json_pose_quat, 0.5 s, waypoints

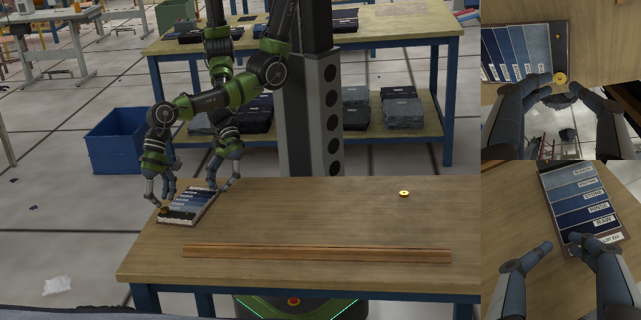R 417 150 889, 63 17 -76, 27 -96 1, 24, tips 0 -21 145, 12 20 147, -12 21 147. L 615 154 933, -2 0 -100, 93 37 -2, 24, tips 0 21 144, 12 -21 146, -12 -21 145. Base. Camera 1218 1368 1670, -53 -73 -44, -77 63 -12
{"right": {"position": [0.417, 0.150, 0.889], "rotation": [0.045, -0.930, -0.129, -0.343], "gripper": 0.024, "thumb": [0.000, -0.021, 0.145], "index": [0.012, 0.020, 0.147], "middle": [-0.012, 0.021, 0.147]}, "left": {"position": [0.615, 0.154, 0.933], "rotation": [0.009, -0.561, -0.828, 0.005], "gripper": 0.024, "thumb": [0.000, 0.021, 0.144], "index": [0.012, -0.021, 0.146], "middle": [-0.012, -0.021, 0.145]}, "base": [0.000, 0.000, 0.000]}

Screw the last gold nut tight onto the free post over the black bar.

{"right": {"position": [0.417, 0.148, 0.883], "rotation": [0.046, -0.931, -0.129, -0.339], "gripper": 0.027, "middle": [-0.012, 0.025, 0.149]}, "left": {"position": [0.616, 0.154, 0.944], "rotation": [0.010, -0.561, -0.828, 0.006], "gripper": 0.030, "thumb": [0.000, 0.024, 0.145], "index": [0.012, -0.022, 0.146], "middle": [-0.012, -0.023, 0.147]}}
